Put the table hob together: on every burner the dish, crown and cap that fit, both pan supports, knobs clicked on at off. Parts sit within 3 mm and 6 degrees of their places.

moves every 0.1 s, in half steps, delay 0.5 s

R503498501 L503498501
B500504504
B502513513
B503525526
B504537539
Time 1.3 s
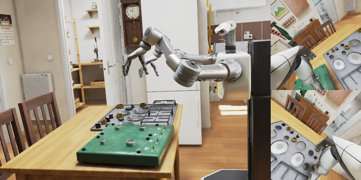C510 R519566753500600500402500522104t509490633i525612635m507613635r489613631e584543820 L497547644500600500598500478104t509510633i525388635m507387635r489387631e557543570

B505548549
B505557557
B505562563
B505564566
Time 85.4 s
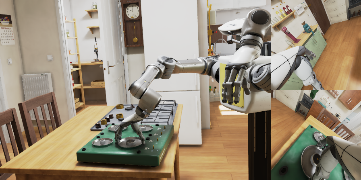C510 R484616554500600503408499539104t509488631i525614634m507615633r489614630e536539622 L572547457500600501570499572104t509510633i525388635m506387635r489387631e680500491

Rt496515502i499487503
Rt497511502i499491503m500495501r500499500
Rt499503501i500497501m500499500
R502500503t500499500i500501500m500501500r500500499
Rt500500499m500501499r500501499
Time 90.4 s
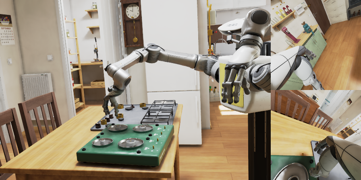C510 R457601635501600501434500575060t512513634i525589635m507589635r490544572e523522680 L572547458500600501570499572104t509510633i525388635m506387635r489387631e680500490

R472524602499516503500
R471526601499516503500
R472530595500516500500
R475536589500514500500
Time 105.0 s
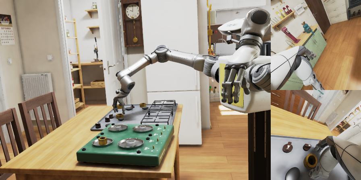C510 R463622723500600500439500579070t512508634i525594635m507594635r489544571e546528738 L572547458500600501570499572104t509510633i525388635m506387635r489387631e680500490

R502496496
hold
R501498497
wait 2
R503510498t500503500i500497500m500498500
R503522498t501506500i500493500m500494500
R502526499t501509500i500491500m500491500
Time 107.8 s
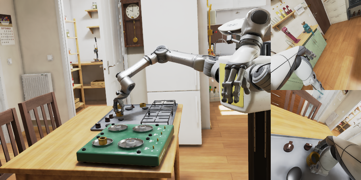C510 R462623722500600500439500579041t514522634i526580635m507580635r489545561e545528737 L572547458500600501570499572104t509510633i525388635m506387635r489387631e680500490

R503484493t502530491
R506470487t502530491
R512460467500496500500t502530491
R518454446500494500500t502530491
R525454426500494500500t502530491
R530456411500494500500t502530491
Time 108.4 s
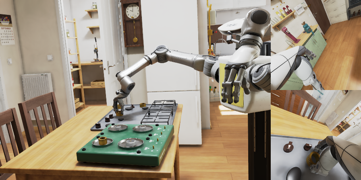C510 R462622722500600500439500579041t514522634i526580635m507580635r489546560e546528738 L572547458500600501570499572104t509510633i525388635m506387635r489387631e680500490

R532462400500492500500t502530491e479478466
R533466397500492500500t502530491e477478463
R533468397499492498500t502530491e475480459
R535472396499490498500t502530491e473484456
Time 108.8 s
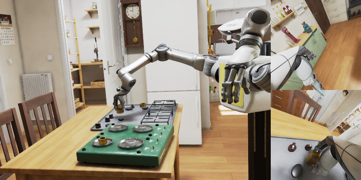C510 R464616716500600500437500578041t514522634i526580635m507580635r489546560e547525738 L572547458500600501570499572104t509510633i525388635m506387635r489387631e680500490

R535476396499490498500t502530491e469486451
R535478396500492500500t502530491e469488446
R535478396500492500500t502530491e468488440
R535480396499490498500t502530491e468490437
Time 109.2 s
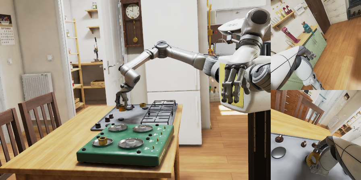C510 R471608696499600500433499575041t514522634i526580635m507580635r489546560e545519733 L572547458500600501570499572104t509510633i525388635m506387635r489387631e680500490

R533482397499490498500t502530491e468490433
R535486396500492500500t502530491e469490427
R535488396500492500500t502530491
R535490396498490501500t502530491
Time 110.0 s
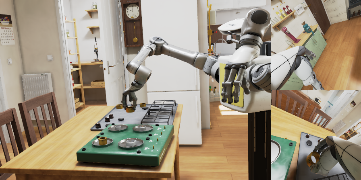C510 R485600653499600500424500565041t514522634i526580635m507580635r489546560e534512709 L572547458500600501570499572104t509510633i525388635m506387635r489387631e680500490

R532510403498490501500t502530491
R529518414498492501500t502530491e490516419
R521526440t502530491e492518437
R513530464t502530491
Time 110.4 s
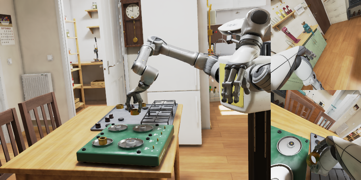C510 R492599631499600499420500560041t514522634i526580635m507580635r489546560e529512693 L572547458500600501570499572104t509510633i525388635m506387635r489387631e680500490

R507524484498498501500t502530491
R505516497t502530491
Rt502530491
Rt502530491
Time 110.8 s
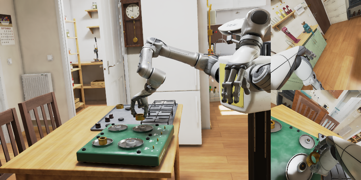C510 R499601610499600499417500555041t514522634i526580635m506580635r489546560e526514675 L572547458500600501570499572104t509510633i525388635m506387635r489387631e680500490

Rt502530491
Rt502530491
Rt502530491
Rt502530491
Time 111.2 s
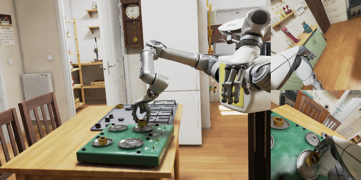C510 R500607605499600499416500554041t514522634i526580635m506580635r489546560e525517669 L572547458500600501570499572104t509510633i525388635m506387635r489387631e680500491

Rt502530491
R501498502t501530491
Rt501530491m501484495
Rt501530491
R503498501t501530491
Rt501530491m499485495
R503500501502500499500t501530491i497483496
R504502500t501530491
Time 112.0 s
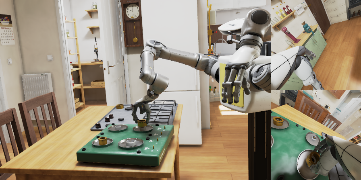C510 R500607606499600498416500554041t514522634i526580635m506580635r489546560e525517669 L572547458500600501570499572104t509510633i525388635m506387635r489387631e680500490

R503504498502500499500t501530491
R502506499502500499500t501530491
R503508501t501530491
R503510501t501530491
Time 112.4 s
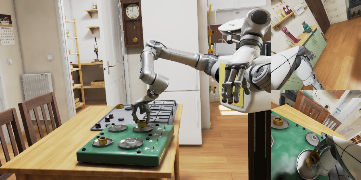C510 R500607606499600499416500554041t514522634i526580635m507580635r489546560e525517669 L572547458500600501570499572104t509510633i525388635m506387635r489387631e680500490

R503510501t501530491
R503508501t501530491
R503508501t501530491
R502508499t501530491
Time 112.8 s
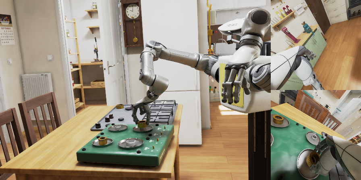C510 R500609606500600500416500554041t514522634i526580635m506580635r489546560e525518668 L572547458500600501570499572104t509510633i525388635m506387635r489387631e680500490

R502510499t501530491
R503508501t501530491
R503502501t501530491
R503498501t501530491
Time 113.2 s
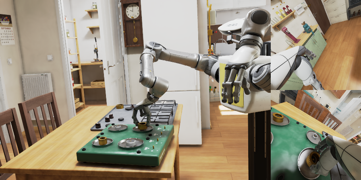C510 R500611606500600500416500554041t514522634i526580635m506580635r489546560e524520668 L572547458500600501570499572104t509510633i525388635m506387635r489387631e680500490

Rt501530491
Rt501530491
Rt501530491
Rt500530491
Rt500530491
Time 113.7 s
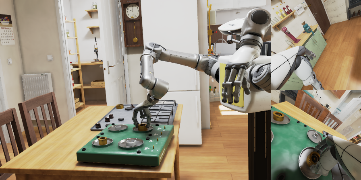C510 R500613606500600500416500554041t514522634i526580635m506579635r489546560e524521667 L572547458500600501570499572104t509510633i525388635m506387635r489387631e680500490

Rt500520495i498489498m501490497
Rt500505500i500497500m500498500
R503496501t500499500i500501500m500501500
hold
Ri500501500m500501500
R502496499t500500499i500501500
R501492502t500497500i500503500m500503500
R503480505t499492500i500507500m500508500r500498504
R503470517t498489500i500510500m500510500r500499506
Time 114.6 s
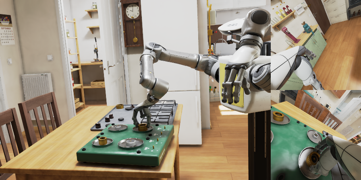C510 R500613606500600500416500554045t514520634i526581635m506581636r489546560e524521668 L572547458500600501570499572104t509510633i525388635m506387635r489387631e680500490

R504460537t498490500i500511500m500510500r500499506
R505458561t499495500i500506500m500505500r500499506
R506460586i500502500r500499505
R505466603r500499504
R505474610
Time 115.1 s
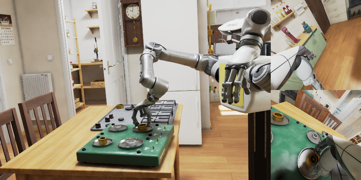C510 R500611606500600500416500554052t513516634i526585635m506585636r489546561e524519668 L572547458500600501570499572104t509510633i525388635m506387635r489387631e680500490

R507480611
R507484611
R506488612e543492600
R506490612e551496600
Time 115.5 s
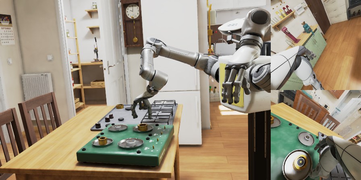C510 R501602621500600499416500554071t512507634i526595635m506594636r489544570e528512688 L572547458500600501570499572104t509510633i525388635m506387635r489387631e680500490

R507492611e557502599
R507494611
R506496612
R507498611
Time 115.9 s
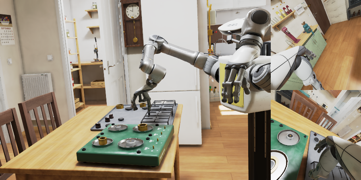C510 R501598645500600499416500554071t512507634i526595635m506594636r489543571e536509711 L572547458500600501570499572104t509510633i525388635m506387635r489387631e680500490

R507500611
R507500611
R507500611
R506502609
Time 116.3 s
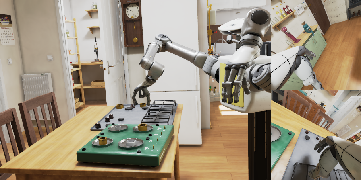C510 R502597669500600499416500554071t512507634i526595635m506594636r489543571e550510734 L572547458500600501570499572104t509510633i525388635m506387635r489387631e680500490

R507504611
R507506611
R507508611
R506508612
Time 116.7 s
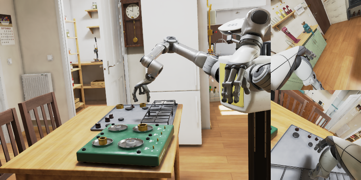C510 R503597693500600499416501554071t512507634i526595635m506594636r489543571e569516752 L572547458500600501570499572104t509510633i525388635m506387635r489387631e680500490

R507510611
R506510609e558522518
R506512609e551520513
R506516609e541518510
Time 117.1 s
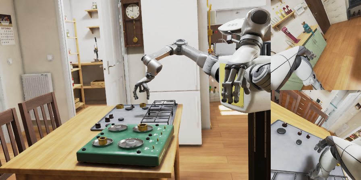C510 R503598717500600499416501554071t512507634i526595635m506594636r489543571e588522763 L572547458500600501570499572104t509510633i525388635m506387635r489387631e680500490

R509520610e532512506
R507520606e524508504
R508524608e511508503
R507528606
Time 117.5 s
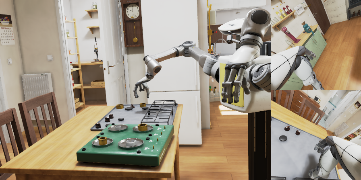C510 R503601741500600499416501554071t512507634i526595635m506594636r489543571e602527767 L572547458500600501570499572104t509510633i525388635m506387635r489387631e680500490

R507534602
R508540592e474486495
R504544575e463482493
R503546550e457484491
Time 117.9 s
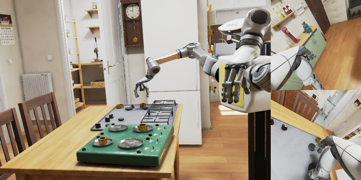C510 R504606765500600500416501554071t512507634i526595635m506594636r489543571e608529769 L572547458500600501570499572104t509510633i525388635m506387635r489387631e679500490

R501540525
R503528508
R502514499
hold
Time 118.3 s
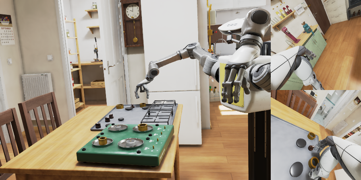C510 R505614786500600500416501554071t512507634i526595635m506594636r489543571e605527768 L572547458500600501570499572104t509510633i525388635m506387635r489387631e679500490

R502500496
hold
hold
hold
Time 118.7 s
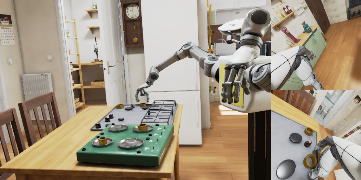C510 R505621791500600500416500554071t512507634i526595635m506594636r489543571e601526767 L572547458500600501570499572104t509510633i525388635m506387635r489387631e679501490

hold
R502496496
R501496494
hold
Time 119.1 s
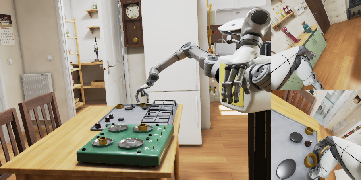C510 R505622791500600500416500554071t512507634i526595635m506594636r489543571e600526767 L572547458500600501570499572104t509510633i525388635m506387635r489387631e679501490

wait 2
R502510499t500503500i500498500m500497500
R502522499t501506500i500494500m500494500
R502526499t502509500i500491500m500491500
R503522498t502511501i500490500m500490500
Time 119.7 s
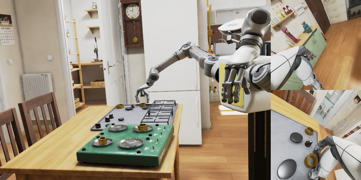C510 R505622791500600500416500554071t512507634i526595635m506594636r489543571e600526767 L572547458500600501570499572104t509510633i525388635m506387635r489387631e679501490

R503512498t502511501i500490500m500489500
Rt502510500i500489500m500489500
Rt501506500i500496500m500499500
Rt500510498i499496499m500495498r500500499
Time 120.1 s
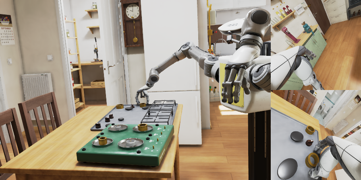C510 R505626791500600500416500554059t512513634i526589636m506588636r489543571e598527767 L572547458500600501570499572104t509510633i525388635m506387635r489387631e679501490

Rt502523494i498491498m500490496r500500497
Rt503531490i498486496m500485494
Rt502530491r500500497
Rt503532490i498483496m500483494r500500497
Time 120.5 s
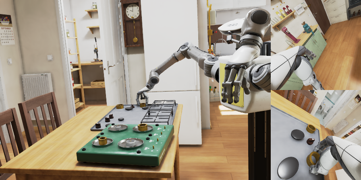C510 R505628791500600500416500554044t514520635i527580636m506580636r489543571e596527767 L572547458500600501570499572104t509510633i525388635m506387635r489387631e679501490

R501490497t503531491m500483495r500500497
R501484497t503531491r500501497
R503476498t503532491r500501497
R503472498t502524494i498487498m500487496r500501497
R503474498t502526493m500486496r500501497
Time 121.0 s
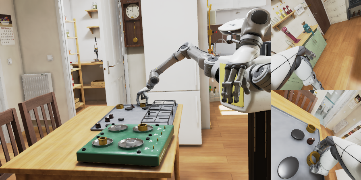C510 R505628791500600500416500554041t514523634i526580635m506579635r489544567e596527767 L572547458500600501570499572104t509510633i525388635m506387635r489387631e679501490

R501482497t502529492i498485497m500485495
Rt503532490i497483496m500483494r500501498
Rt503532490r500501499
Rt503532490
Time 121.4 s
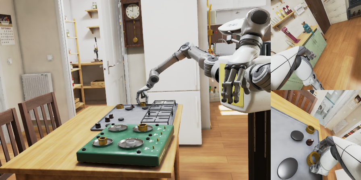C510 R505625791500600500416500554041t514522634i527580635m507579635r489545563e598527767 L572547458500600501570499572104t509510633i525388635m506387635r489387631e679501490

Rt503532490
R502494496t503532490i498483496
R503482493t503532490
R502470487t503532490
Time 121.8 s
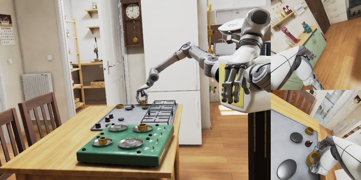C510 R504623791500600500416500554041t514522634i526580635m507579635r489546560e600526767 L572547458500600501570499572104t509510633i525388635m506387635r489387631e679501490

R495458470t503531490
R490450450t503531490
R484448425t503532491m499483495
R481450408t503532491
R480454399t503532491
R478462396t503532490
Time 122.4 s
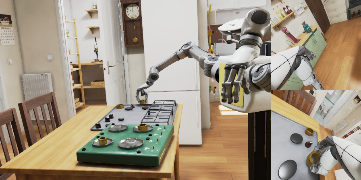C510 R504620790500600500416500554041t514522634i527580635m507579635r489546560e601526767 L572547458500600501570499572104t509510633i525388635m506387635r489387631e679501490

R477466394t503532490
R478470392t503532490
R479472393t503532490
R479474393497500499500t503532490
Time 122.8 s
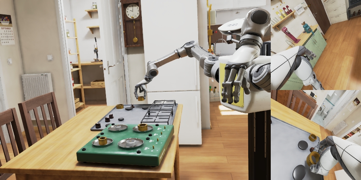C510 R501610776499600500416499554041t514522634i527580635m506579636r489546560e604525767 L572547458500600501570499572104t509510633i525388635m506387635r489387631e679501490

R476476393t502532490
R477478394t502532490
R477480394t502532491
R479482393t502532491e421490467
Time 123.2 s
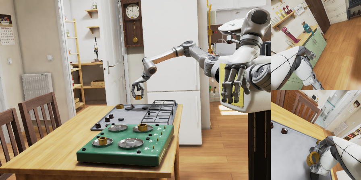C510 R497603754499600500416499554041t514522634i527579635m506579636r489546560e598524766 L572547458500600501570499572104t509510633i525388635m506387635r489387631e679501490

R478484392t502532490e419484461
R478484392t502532490
R478486392t502532490
R479486393498500501500t502532491
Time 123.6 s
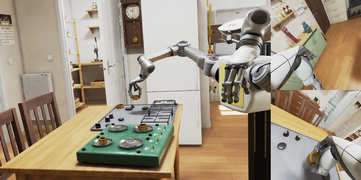C510 R492599731499600499416500554041t514522634i527580635m506579636r489546560e586523763 L572547458500600501570499572104t509510633i525388635m506387635r489387631e680500490

R478486392t502532491
R479490393t502532491
R479492393t502532490e423494425
R478494392t502532490e426494419
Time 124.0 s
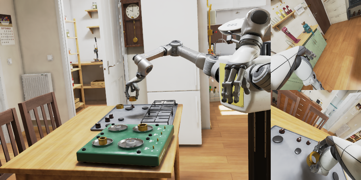C510 R486596706500600499416500554041t514522634i527580635m506579636r489546560e565521752 L572547458500600501570499572104t509510633i525388635m506387635r489387631e680500490

R478492392t502532490e430500417
R478494392498498501500t502532491m501483494e435502413
R479498393t502532491e441504412
R480500395t502532490e445508407
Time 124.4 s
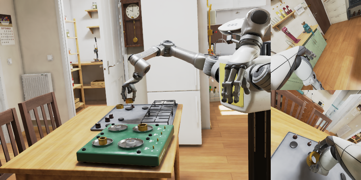C510 R482594686500600498416501554041t514522634i527579635m506579636r489546560e553520742 L572547458500600501570499572104t509510633i525388635m506387635r489387631e680500490

R479502393499500503500t502532490e450512404
R479506393t502532490e455514401
R479512393t502532490
R481516397t502532490
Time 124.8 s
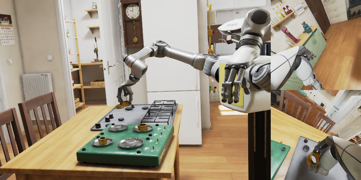C510 R477593663500600498416501554041t514522634i527579635m506579636r489546560e539519724 L572547458500600501570499572104t509510633i525388635m506387635r489387631e680500490

R481524406t502532490
R484532418t502532490i497483496
R490536443t502532490
R494536468t502532490
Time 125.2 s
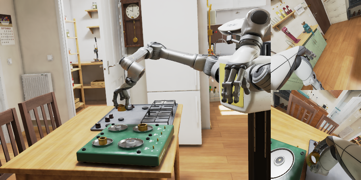C510 R471595637499600498416501554041t514522634i527579635m507579636r489546560e527521699 L572547458500600501570499572104t509510633i525388635m506387635r489387631e680500490

R498528489t502532490
R501516497t502532490
R503504501498500501500t502532491
R503500501t502532491
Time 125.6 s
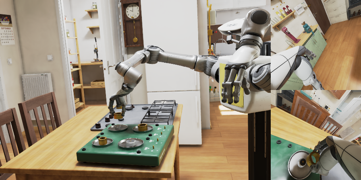C510 R468600620500600498416501554041t514522634i527579635m507579636r489546560e523525685 L572547458500600501570499572104t509510633i525388635m506387635r489387631e680500491

Rt502532490
Rt502532490
Rt502532490
Rt503532490
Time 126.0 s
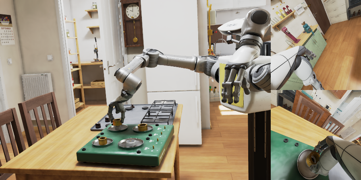C510 R467607615499600497416500554041t514522634i527579635m507579636r489546560e521530680 L572547458500600501570499572104t509510633i525388635m506387635r489387631e680500491

Rt503532490
R504496502t503532491
Rt503532491
Rt503532490
R503498501t503532490
Rt503532490
Rt503532491
